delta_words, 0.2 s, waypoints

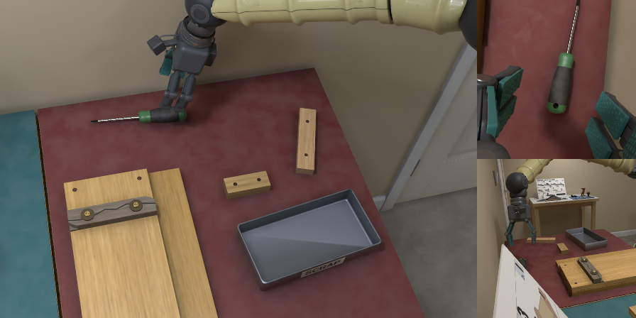R -53 984 848, -28 96 -4, -7 2 100, 80. Base. Camera 1099, 7 82 57, 100 -8 0

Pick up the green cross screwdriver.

R right 7 down 3 away 23 tipaway 1 ccw 2 tipleft 2
